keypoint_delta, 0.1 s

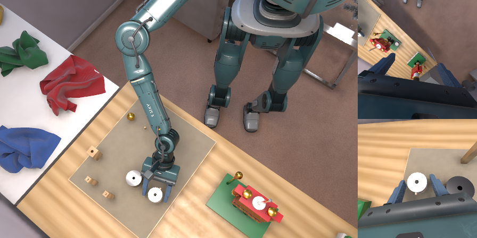R -80 957 83, -21 71 -67, -96 0 29, 62. L 485 451 123, 0 100 0, 99 0 -11, 110. Base. Camera 1767, 0 94 34, 100 0 0

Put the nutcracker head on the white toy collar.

R499500500476500508528500492 L500500500 B500500500
